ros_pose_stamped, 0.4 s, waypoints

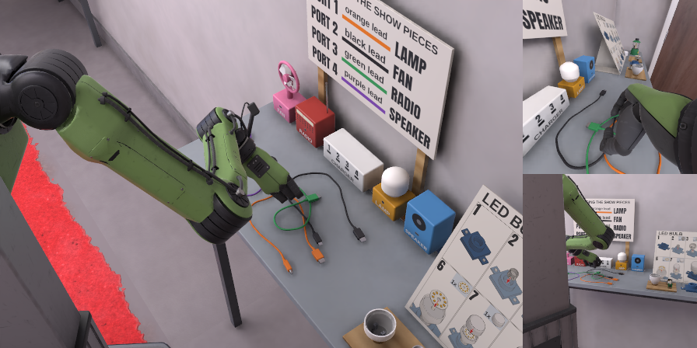R 252 -523 56, 21 -44 -87, -86 -51 5, 14, tips 17 26 106, 17 68 108, 6 43 74, -10 41 66. Base. Camera -675 -532 1127, 67 6 -74, -1 -100 -8
pose: {position: {x: 0.2517, y: -0.5230, z: 0.0564}, orientation: {x: 0.843, y: -0.475, z: 0.207, w: 0.147}}
gripper: {position: 0.0141}
thumb: {thumb_x: 0.0167, thumb_y: 0.0263, thumb_z: 0.1062}
index: {index_x: 0.0172, index_y: 0.0675, index_z: 0.1075}
middle: {middle_x: 0.0064, middle_y: 0.0433, middle_z: 0.0740}
ring: {ring_x: -0.0099, ring_y: 0.0408, ring_z: 0.0662}
base: {forward: 0.0000, left: 0.0000, turn_left: 0.000}

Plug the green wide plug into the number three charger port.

pose: {position: {x: 0.2589, y: -0.5195, z: 0.0556}, orientation: {x: 0.848, y: -0.467, z: 0.205, w: 0.139}}
gripper: {position: 0.0146}
thumb: {thumb_x: 0.0168, thumb_y: 0.0262, thumb_z: 0.1061}
index: {index_x: 0.0171, index_y: 0.0674, index_z: 0.1076}
middle: {middle_x: 0.0064, middle_y: 0.0433, middle_z: 0.0742}
ring: {ring_x: -0.0099, ring_y: 0.0408, ring_z: 0.0661}
